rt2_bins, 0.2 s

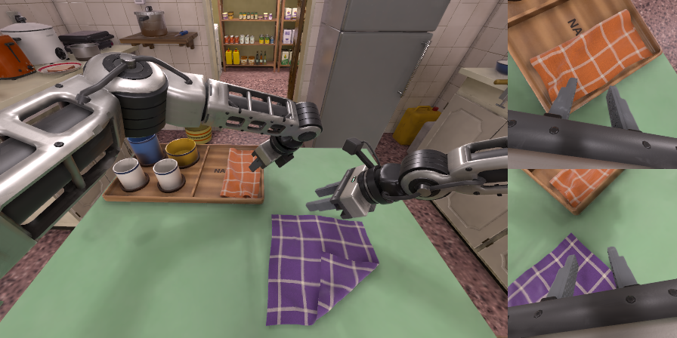R 443 -82 90, 29 59 -75, 89 -45 -1, 43. L 550 71 90, 32 45 -83, 82 -58 0, 43. Base. Camera 123 15 452, 74 13 -67, 17 -99 0

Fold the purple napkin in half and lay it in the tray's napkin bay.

0 125 113 127 128 128 145 155 114 122 127 128 128 146 156 128 128 128
